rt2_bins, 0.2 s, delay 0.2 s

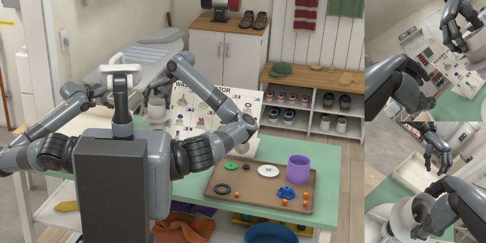R 568 -37 296, 0 1 -100, 26 96 1, 73, tips 16 2 125, 28 92 127, 6 91 125, -13 42 57. L 605 143 285, 46 -36 -81, -64 50 -58, 36, tips 17 -20 123, 26 -73 124, 6 -73 124, -15 -73 121. Base. Camera -1220 -272 1161, 88 7 -46, 8 -100 1

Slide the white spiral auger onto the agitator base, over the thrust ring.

0 128 128 110 128 128 128 101 128 128 128 128 128 128 128 128 128 128 128 128 128 128 128 128 128 128 160 128 128 128 128 128 128 128 128 128 128 128 128 128 128 128
